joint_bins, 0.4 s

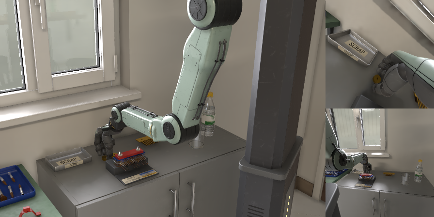R joints 23 11 75 -3 -49 5, 615 -219 829, 0 0 -100, 89 -45 0, 40, tips 19 27 149, 30 86 150, 8 86 150, -13 48 79. Torso joints 795. Base. Camera -319 1050 1653, 43 -83 -36, -88 -47 2

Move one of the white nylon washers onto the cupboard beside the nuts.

128 126 155 129 103 126 90 128 128 128 128 128 128 128 128 128 128 128 128 128 128 128 128
